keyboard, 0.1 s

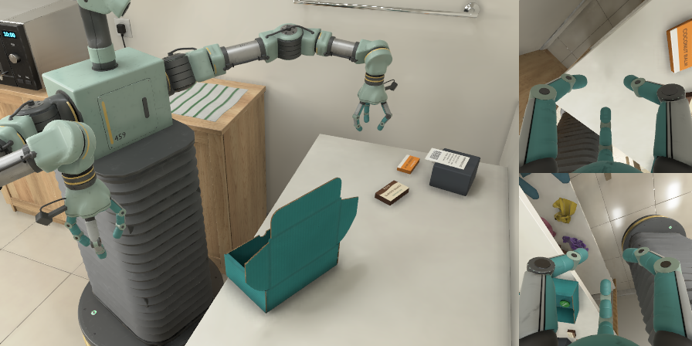R -352 663 731, 5 100 -5, -30 6 95, 56, tips 0 -36 146, 31 18 146, -31 18 147. L 346 749 1379, 0 100 0, 86 0 -50, 59, tips 0 37 146, 32 -19 147, -33 -19 147. Base. Camera 848, -2 56 83, 100 3 0

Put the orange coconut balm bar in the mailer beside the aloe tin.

R> a2 L> a2 r2 x1 B 7 4 -0.3
